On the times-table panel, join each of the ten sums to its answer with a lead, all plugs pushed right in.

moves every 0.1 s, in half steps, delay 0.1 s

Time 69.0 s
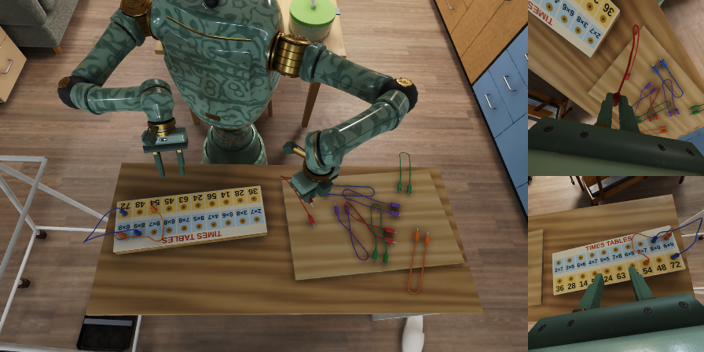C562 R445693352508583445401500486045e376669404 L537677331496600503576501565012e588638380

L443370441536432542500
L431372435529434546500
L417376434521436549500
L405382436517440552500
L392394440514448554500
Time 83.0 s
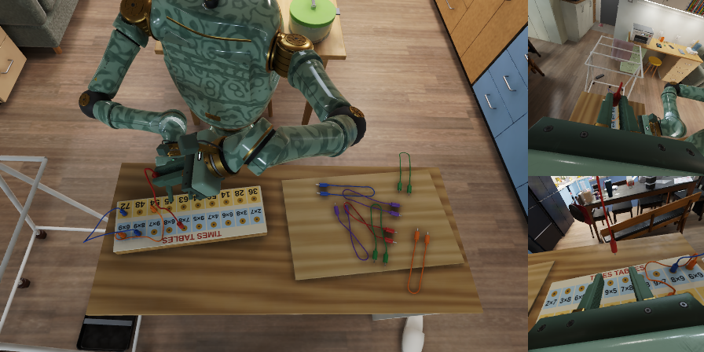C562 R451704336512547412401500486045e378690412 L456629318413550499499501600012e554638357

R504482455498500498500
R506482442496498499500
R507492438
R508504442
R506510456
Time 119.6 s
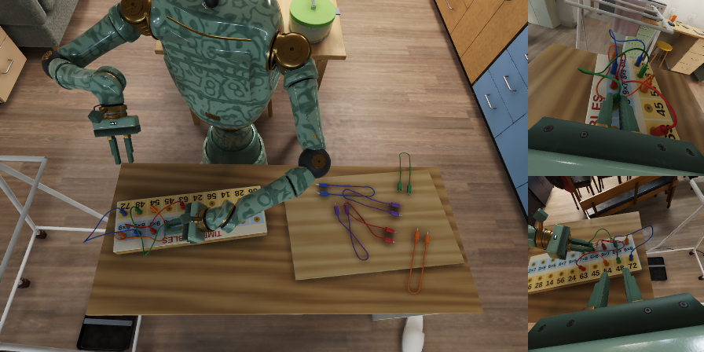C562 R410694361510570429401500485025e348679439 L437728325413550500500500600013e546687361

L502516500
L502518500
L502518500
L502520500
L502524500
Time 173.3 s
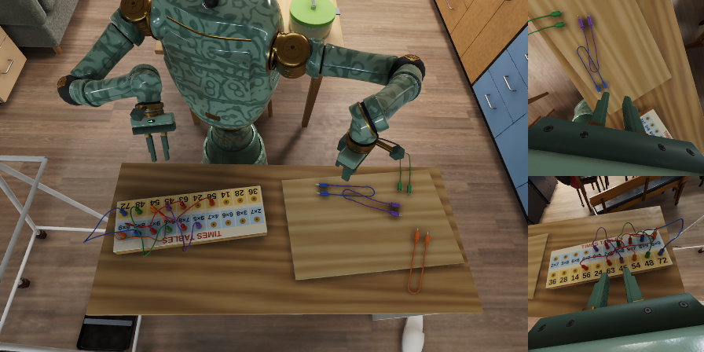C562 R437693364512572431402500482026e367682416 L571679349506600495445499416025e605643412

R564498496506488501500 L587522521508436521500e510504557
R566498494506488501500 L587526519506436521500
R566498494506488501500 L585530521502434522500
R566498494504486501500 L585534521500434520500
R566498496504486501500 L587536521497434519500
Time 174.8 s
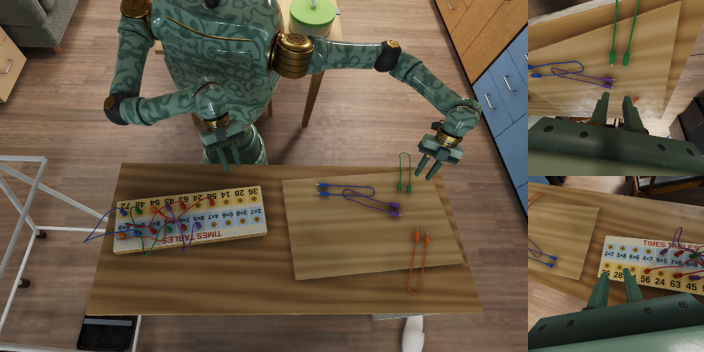C562 R490693358527583452413500451026e409675395 L639714364483587454594501467025e604668447

L507552503498494498500
R498500500 L500542500
L500528502
L500516502
hold
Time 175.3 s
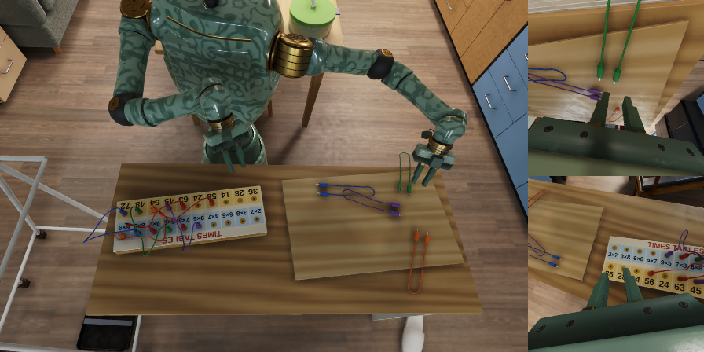C562 R491693358528583452414500450026e410676395 L641725364486587452596500472025e602674446

L498498500
hold
hold
hold
L497514505
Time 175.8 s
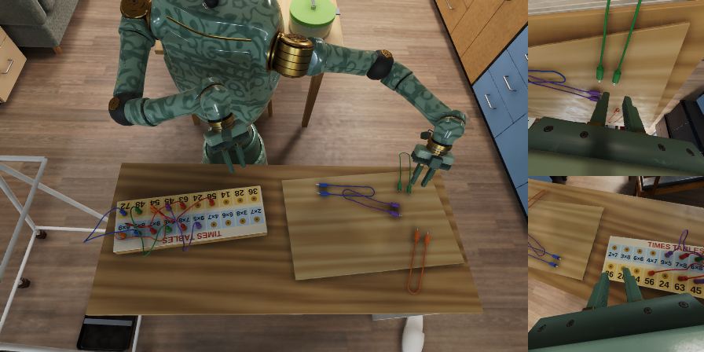C562 R491693358528583452414500450026e410676395 L641725364486587452596500472025e602674446

L495532507
L495542507
L495548507
L497540505
L498528502e495520495
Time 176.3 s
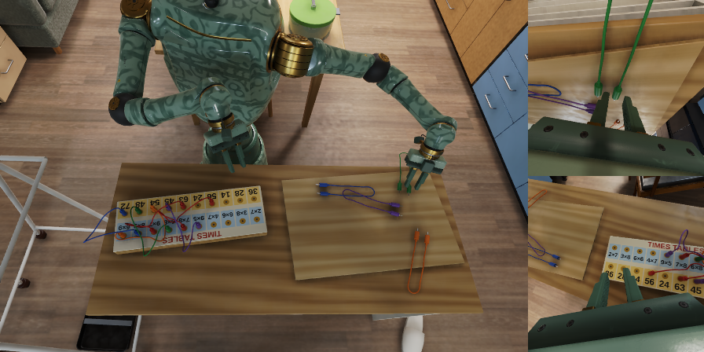C562 R491693358528583452414500450026e410676395 L640736366486587452596500472025e601678447

L500514500
L500504500500500500475
hold
hold
hold
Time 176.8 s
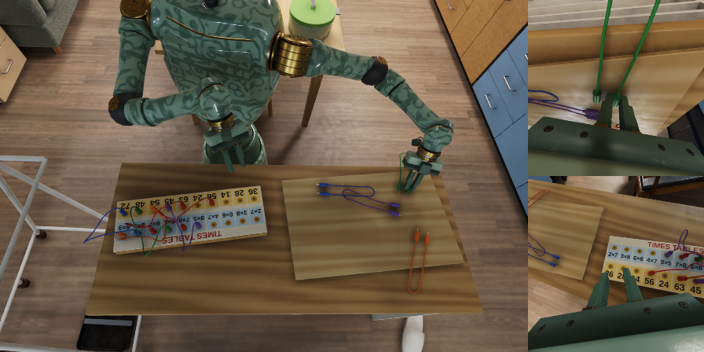C562 R491693358528583452414500450026e410676395 L640738366486586452596500472013e600680446

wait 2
R500500500500500500520 L502500500
L502490500
L502474500
L500446502502502500500
L500420502506506499500
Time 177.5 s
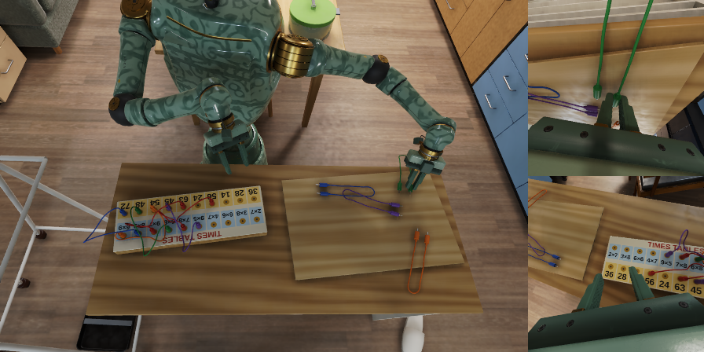C562 R491693358528583452414500450046e410676395 L640732366486587453596500472013e602676447

L500398500511516496500e519434491
L500382498519526493500e524418473
L500376500528538487500e520400456
L498374500533548482500e514392443
L489372496538558473500e505394436
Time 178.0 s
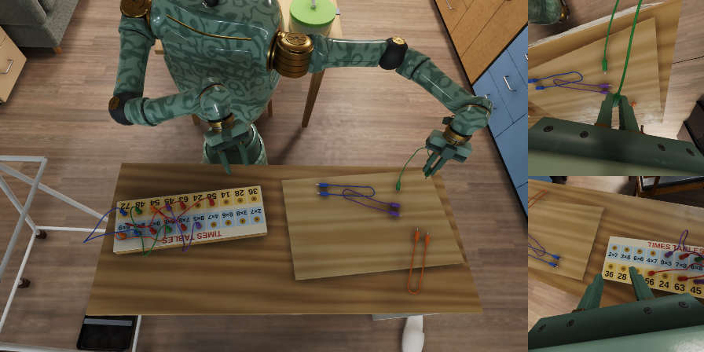C562 R491693358528583452414500450046e410676395 L640700366485596476584499445013e607652439

R500498500 L480374491541564466500
L472374489538566461500
L461374489533568455500
L451374487524568451500
L440372482517568448500
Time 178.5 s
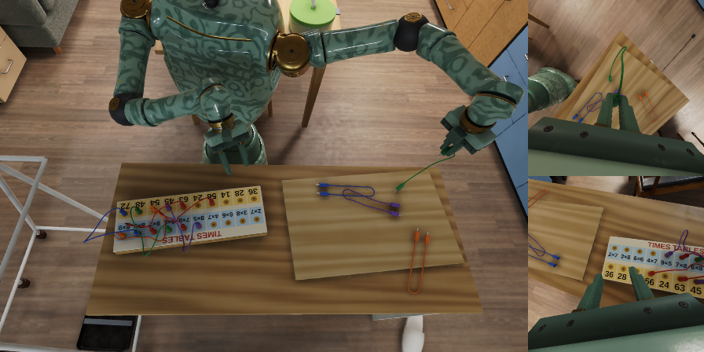C562 R491693358528583452414500450046e410676395 L632666363521598507535499406013e602624429

L427370479513568447500e462420517
L416376476505568446500
L408388474496570446500
L404408473490568447500
L401436469486568454500
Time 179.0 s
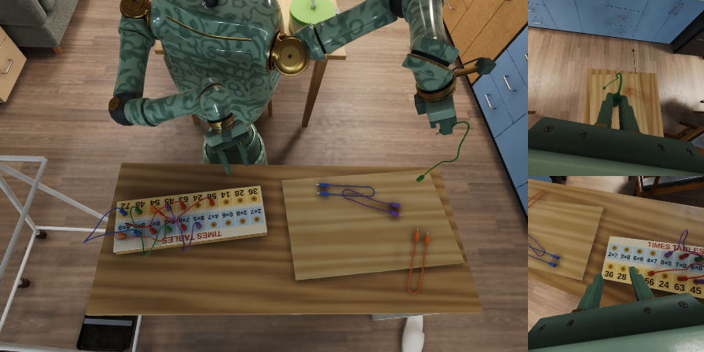C562 R491693358528583452414500450046e410676395 L608635356565574480471500404013e593608436

L399460468481568461500
L399480469481568471500e528548517
L399492469484570480500
L399496468488570490500
L399498469491570496500
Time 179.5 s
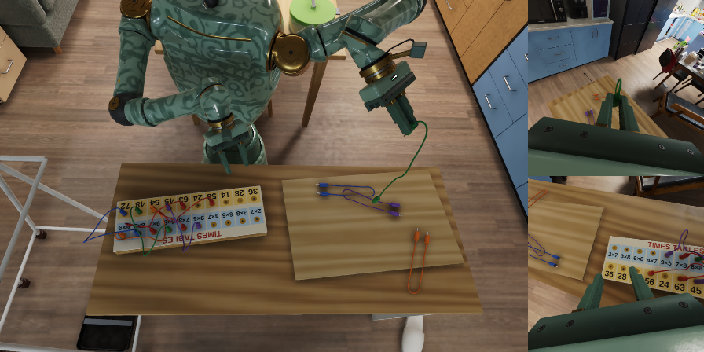C562 R491693358528583452414500450046e410676395 L580629347550552431419500441013e599619438

L397498468496570499500
L399498469498568500500
L397498468498570500500
L397498468500570500500
L397496468500570500500
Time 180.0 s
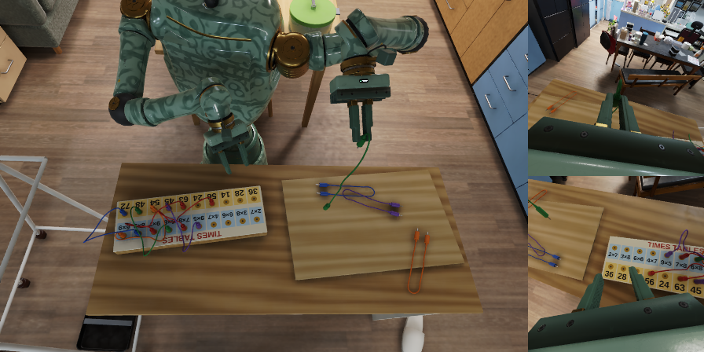C562 R491693358528583452414500450046e410676395 L552630339498551414400500503013e605635425

L399496469498570502500
R499506492493500497500 L403496471498570502500
R497514482486500492500 L410496472498570500500
R495520472479500487500 L416496475498570500500
R494524467475500484500 L420498476498570502500
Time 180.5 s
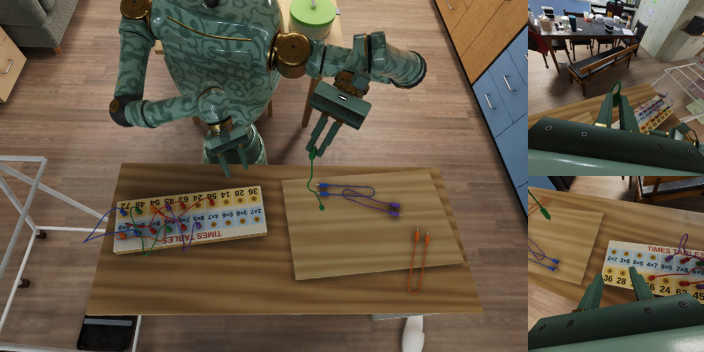C562 R491695354532576444413500450046e407682398 L527629331445551434423500564013e602646403

R494526465473500485500 L429498478498568502500
R495526462473500485500 L440498480500566500500
R496526464472500483500 L444498484500564498500
R494524467473500485500 L449498487498558498500
R495518474479500487500 L457498489498550500500
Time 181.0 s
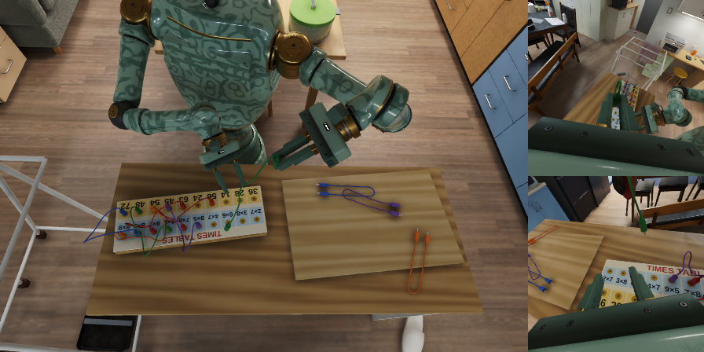C562 R489703344542554427413500450046e400694405 L510629326416550479475499597013e586655376

R497512484486498490500 L466500492498538500500
R499506492491498496500 L472500493498526500500
L479500494498516500500
L487498496500508500500
L492498499
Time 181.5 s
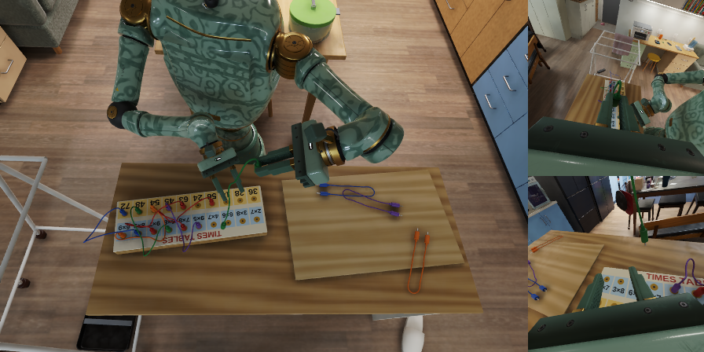C562 R489705341544547424414500450046e398696407 L503629324413550499499500600013e577654367

hold
hold
hold
hold
hold
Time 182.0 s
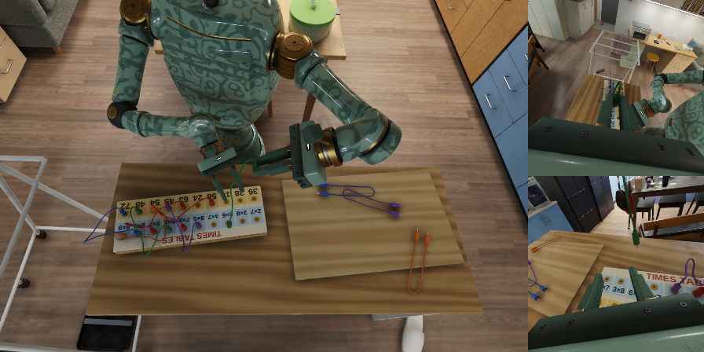C562 R489704341544547424414500450046e398696407 L502629324413550499499500600013e576654367

hold
hold
hold
hold
hold
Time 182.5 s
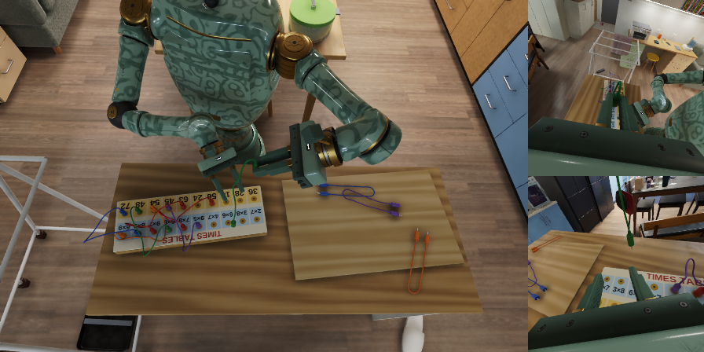C562 R489704341544547424414500450046e398696407 L502629324413550499499500600013e576654367

hold
hold
hold
hold
hold
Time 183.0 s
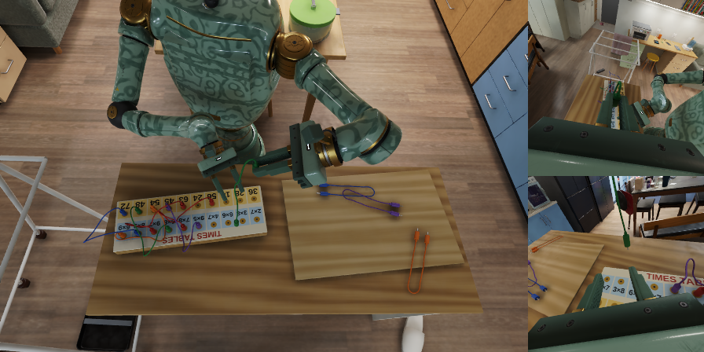C562 R489704341544547424414500450046e398696407 L502629324413550499499500600013e576654367

hold
hold
hold
hold
hold
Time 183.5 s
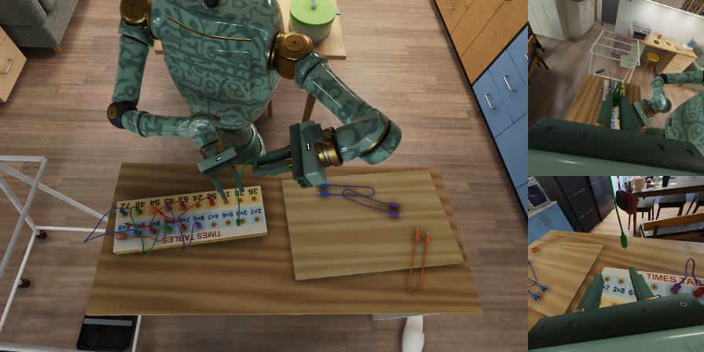C562 R489704341544547424414500450046e398696407 L502629324413550499499500600013e576654367

hold
hold
hold
hold
hold
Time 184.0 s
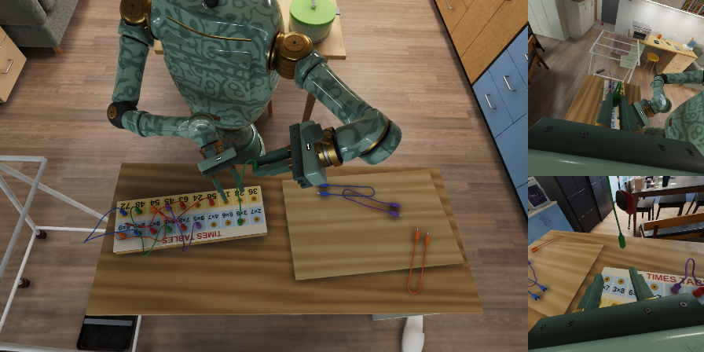C562 R489704341544547424414500450046e398696407 L502629324413550499499500600013e576654367

hold
hold
hold
hold
hold
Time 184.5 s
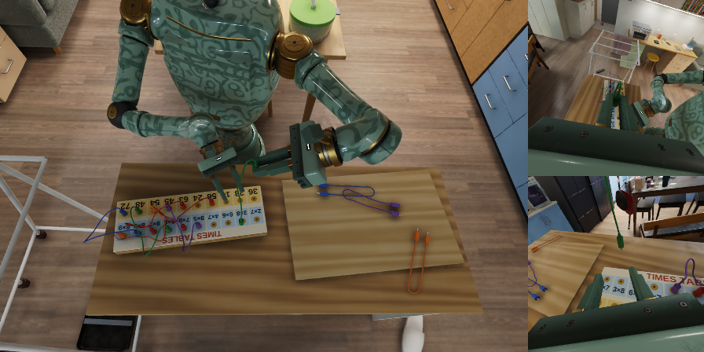C562 R489704341544547424414500450046e398696407 L502629324413550499499500600013e576654367

hold
hold
hold
hold
hold
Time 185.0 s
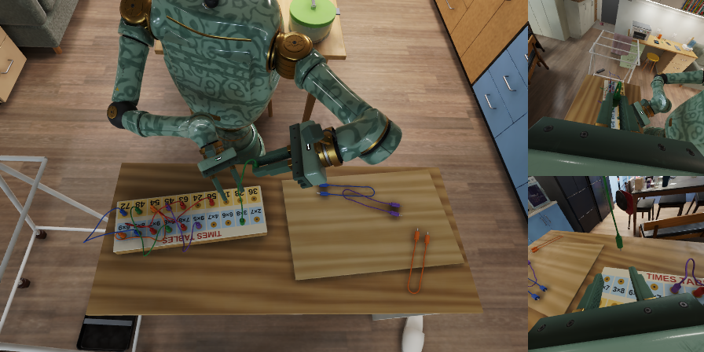C562 R489704341544547424414500450046e398696407 L502629324413550499499500600013e576654367

hold
hold
hold
R504494487e510500498
R509488470e517490491
R513482451
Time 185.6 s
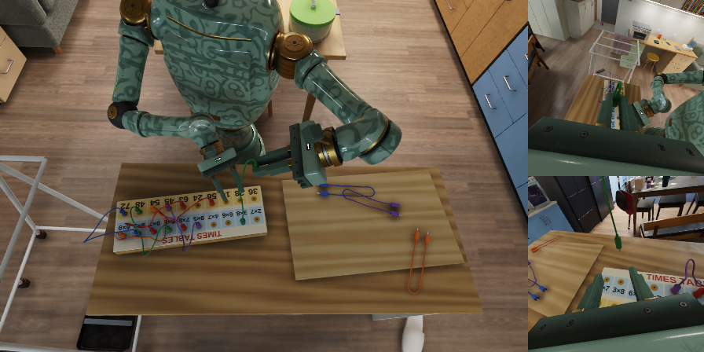C562 R489704339545547424414500450046e400695406 L502629324413550499499500600013e576654367

R517480436
R522488433498502498500 L500498500500502500500
R525500437
R522508451
R515510471500500500460
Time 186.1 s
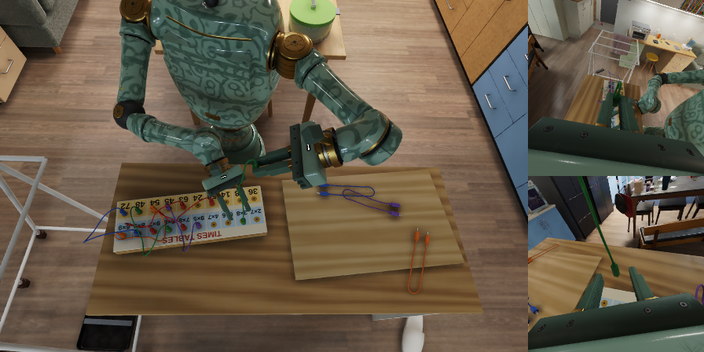C562 R495702322544547423413500450046e409687400 L502629324413550500500500600013e576653367

R506506489500500500460
R502502498500500500466
hold
L500500502
hold
R499498504 L498502502
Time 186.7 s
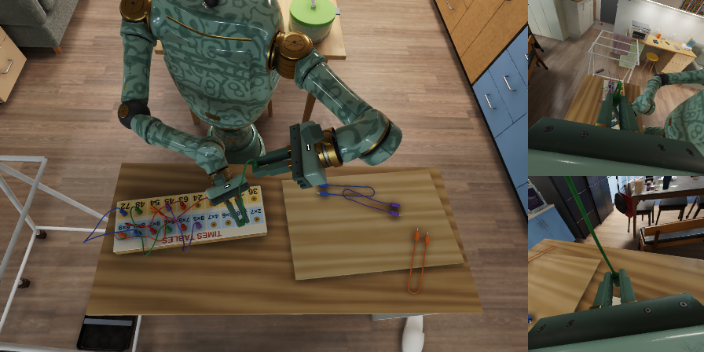C562 R497703320544547423413500450013e411687400 L502629324413550500500500600013e576653367

R497498517 L488512502
R496498533 L476528502
R495498552 L462546503
R492498569 L452562505
R489500587 L440576505
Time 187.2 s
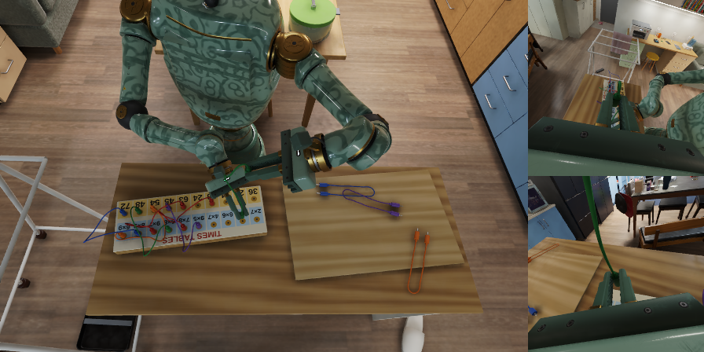C562 R495703329544547423413500450013e406691403 L496638324413550500500500600013e576660367

R489508596e475548533 L430588505
R492538577 L424596506
R496568547 L422600506
R500572522 L423602504
R499562506 L425598503
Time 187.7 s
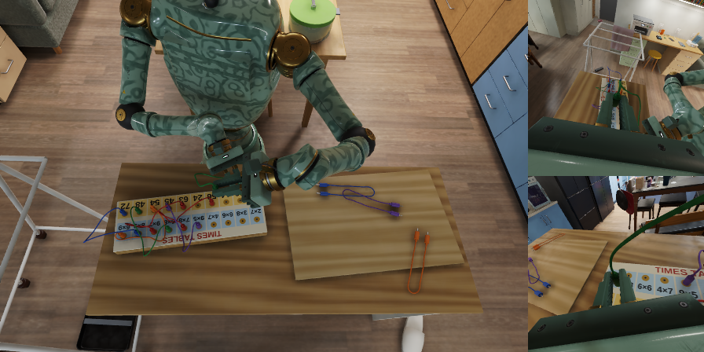C562 R493713347544547423413500450013e402703411 L476664326413550500500500600013e570674366

R500548502 L426596505
R498532502 L430590507
R498516502 L442576504
L454562502
L466546502
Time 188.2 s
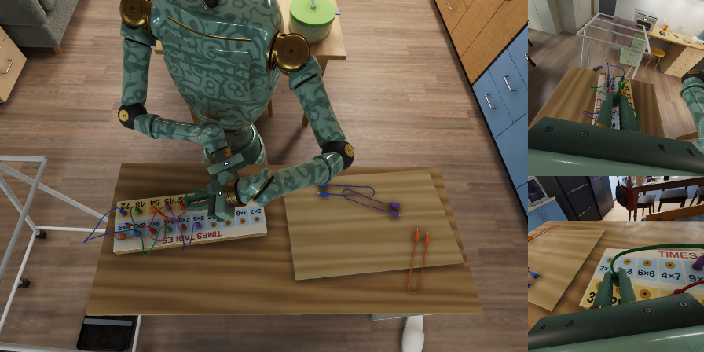C562 R493722347544547423413500450013e401705414 L457688327413550500500500600013e560686366

L476532502
L488516502
L496504501
hold
hold
